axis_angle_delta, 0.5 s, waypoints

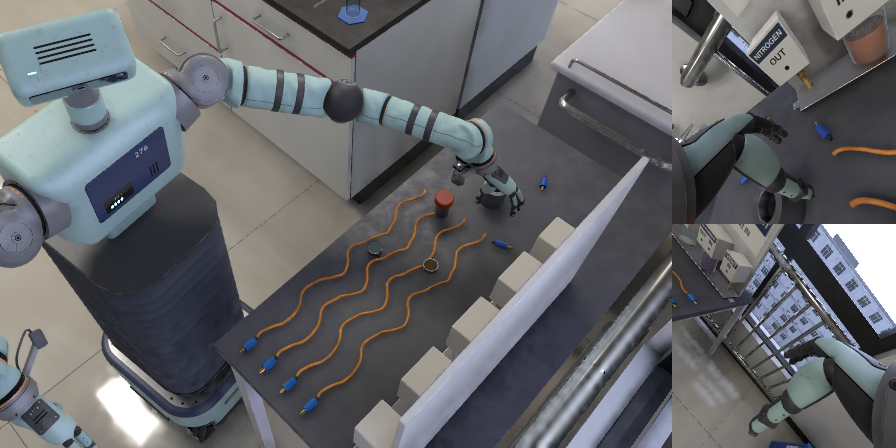R 394 -385 1080, 0 0 -100, 100 0 0, 81, tips 13 -10 103, 18 89 104, 3 90 105. L 648 548 881, 0 0 -100, -96 -28 0, 69, tips 13 1 105, 20 -80 106, 5 -80 105. Base. Camera 866 -354 2042, -34 45 -83, 79 61 0

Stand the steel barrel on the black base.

right position: 0.0 -0.1 0.0
left position: -0.5 0.9 0.9; rotation: -0.65 -0.24 -0.72 0.5; gripper: 6.9; thumb: 0.0 0.0 0.0; index: 0.0 0.1 0.0; middle: 0.0 0.0 0.0
base: 0.0 0.0 0.0
